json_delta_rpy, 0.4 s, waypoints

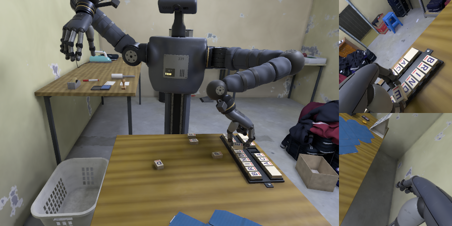R 478 -274 366, 0 0 -100, 100 0 0, 96, tips 15 -12 123, 21 106 124, 4 106 125, -13 107 122, -28 104 102. L 453 285 66, 1 0 -100, -6 -100 0, 31, tips 15 -21 125, 24 -67 126, 6 -67 126, -10 -42 58, -22 -41 52. Base. Camera 1180 111 465, -92 -12 -38, -14 99 3

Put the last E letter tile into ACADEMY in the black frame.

{"right": {"position": {"x": 0.0, "y": 0.6, "z": 0.7}, "rotation": {"roll": -0.1, "pitch": 0.0, "yaw": 0.0}}, "left": {"position": {"x": -50.3, "y": 60.2, "z": -11.0}, "rotation": {"roll": 0.1, "pitch": 0.6, "yaw": 13.6}, "grip": 0.17, "thumb": {"thumb_x": 1.7, "thumb_y": -9.1, "thumb_z": -1.1}, "index": {"index_x": -0.9, "index_y": 3.3, "index_z": -0.5}, "middle": {"middle_x": -0.2, "middle_y": 4.9, "middle_z": -1.4}, "ring": {"ring_x": -0.2, "ring_y": -0.2, "ring_z": -0.2}, "little": {"little_x": 0.4, "little_y": 0.0, "little_z": -0.1}}}
